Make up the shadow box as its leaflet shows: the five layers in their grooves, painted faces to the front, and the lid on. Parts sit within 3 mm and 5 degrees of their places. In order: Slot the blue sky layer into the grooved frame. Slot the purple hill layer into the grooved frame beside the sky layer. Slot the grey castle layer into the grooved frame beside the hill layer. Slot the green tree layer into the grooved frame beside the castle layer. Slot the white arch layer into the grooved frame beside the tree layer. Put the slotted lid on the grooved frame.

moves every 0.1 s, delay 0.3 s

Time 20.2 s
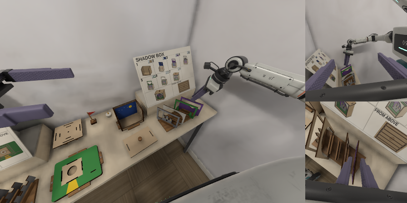C545 R565609362466591521552500585024e627546283 L456532291596507528528498404128e393587226

hold
hold
R500500500500500500476
hold
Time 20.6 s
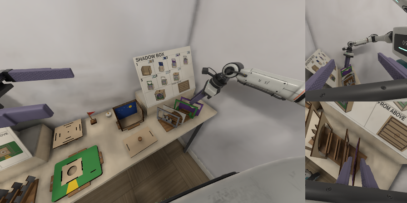C545 R565613362466591521552500585024e627547283 L456532291596507528528498404128e393587226

hold
hold
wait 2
R500499500
R500492500
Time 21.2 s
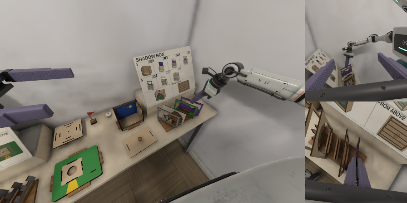C545 R565613362466591521552500585003e627547283 L456532291596507528528497404128e393587226

R500482500
R500470500
R499460500
R497453500
R494451499499498500500
